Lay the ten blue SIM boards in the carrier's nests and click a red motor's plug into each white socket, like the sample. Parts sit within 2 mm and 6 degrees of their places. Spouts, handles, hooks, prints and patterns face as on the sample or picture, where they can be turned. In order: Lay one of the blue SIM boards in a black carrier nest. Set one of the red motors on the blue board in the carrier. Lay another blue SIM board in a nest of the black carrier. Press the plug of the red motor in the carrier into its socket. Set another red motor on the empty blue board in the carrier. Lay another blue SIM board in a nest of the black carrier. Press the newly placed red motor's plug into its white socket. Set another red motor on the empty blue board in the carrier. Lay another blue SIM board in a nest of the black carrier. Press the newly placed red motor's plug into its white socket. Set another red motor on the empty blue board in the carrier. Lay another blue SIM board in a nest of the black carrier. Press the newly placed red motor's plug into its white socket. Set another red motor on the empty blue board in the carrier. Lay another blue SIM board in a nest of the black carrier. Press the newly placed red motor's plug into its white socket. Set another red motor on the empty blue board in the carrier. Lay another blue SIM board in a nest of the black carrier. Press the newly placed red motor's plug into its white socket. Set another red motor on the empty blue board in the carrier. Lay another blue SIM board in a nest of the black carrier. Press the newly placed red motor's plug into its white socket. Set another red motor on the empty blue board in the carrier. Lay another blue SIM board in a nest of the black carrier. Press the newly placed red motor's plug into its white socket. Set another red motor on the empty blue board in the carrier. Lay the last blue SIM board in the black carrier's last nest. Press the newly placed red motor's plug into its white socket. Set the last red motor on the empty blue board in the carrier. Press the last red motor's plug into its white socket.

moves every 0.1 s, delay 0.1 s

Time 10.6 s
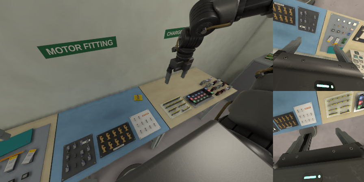C545 R551582355500600500589500545110e599491319 L363590272500600500410500455110e359498214

L485500489502502502500
L480500484503504502500e497503478
L476501479503505503500e496504473
L473504474503505503500e495508467
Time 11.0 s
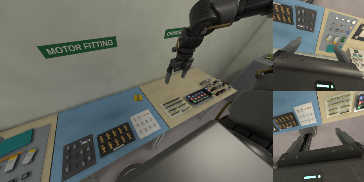C545 R551582355500600500589500545110e599491319 L357590268498600503409500459110e357499205

L472507470503507504500e494512463
L471511466503508504500e494517459
L473516465503510503500e494521457
L476523463503512502500e494528457
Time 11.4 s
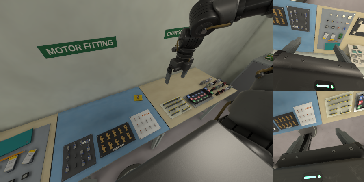C545 R551582355500600500589500545110e599492319 L346593255494599508405497468110e355506189

L481529464503515502500e494533458
L488536466502518502500e493541460
L495542471502521502500e493547465
L503548479501524501500e492553472
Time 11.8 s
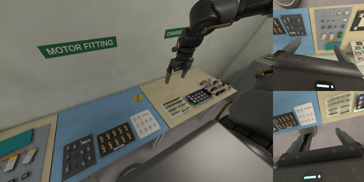C545 R551582355500600500589500545110e599492319 L339606242494599514401496489110e352521173

L511552488502528501500e493555480
L520555497501532501500e491561489
L527555507502535501500e491562498
L533554516502539502500
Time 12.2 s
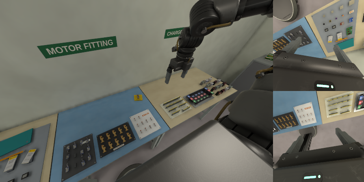C545 R551582355500600500589500545110e599491320 L345627238500598518404494529110e349545168

L538551524502542503500e492561519
L541545530502544505500e493557529
L543538536503547507500e493548539
L543533538503549509500e494540546
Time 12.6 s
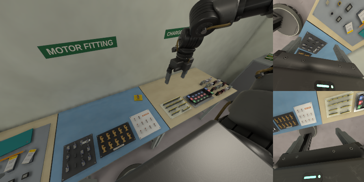C545 R551582355500600500589500545110e600491320 L359646248506598519436489576110e346567179

L541526539503549510500e496534552
L538519538503548512500e498527554
L534513536503548513500e500519555
L529508534503546514500e500508554
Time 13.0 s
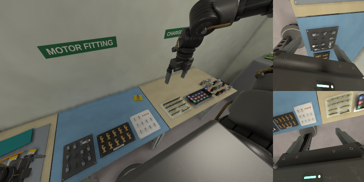C545 R551582355500600500589500545110e599491319 L375656263504598520500480598110e345578199

L525504532502544515500e501504553
L520501529502540516500e503499551
L515499525502536515500e504495544
L511496522502532514500e504492538
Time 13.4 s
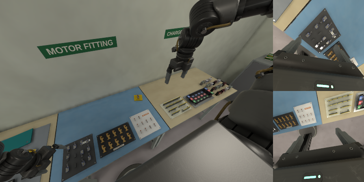C545 R551582355500600500589500545110e599491319 L384657276496597522558484580110e346578220

L508495518501528513500e505492533
L505495515500523511500e505494527
L503496512500518509500e504493521
L502497508500512506500e503494515
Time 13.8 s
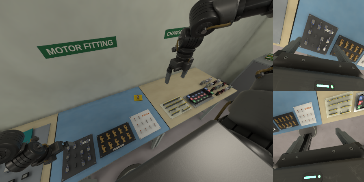C545 R551582355500600500589500545110e599491319 L387656283489596526585496552110e348576231

L501498505501507504500e502496509
L500499501500503502500
L500500500
hold
